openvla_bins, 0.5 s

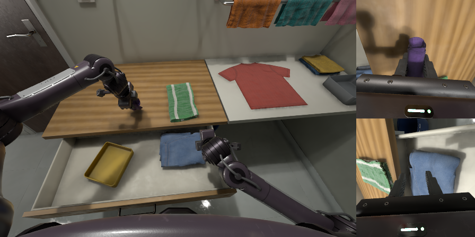R 111 98 633, 0 2 100, 11 99 -2, 41. L -225 -75 721, -1 26 97, -3 -97 26, 27. Base. Head 0 52. Camera 1384, 0 -61 -79

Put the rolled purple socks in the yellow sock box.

128 128 128 128 128 128 95 127 129 123 131 128 129 63 128 128 128 128 128
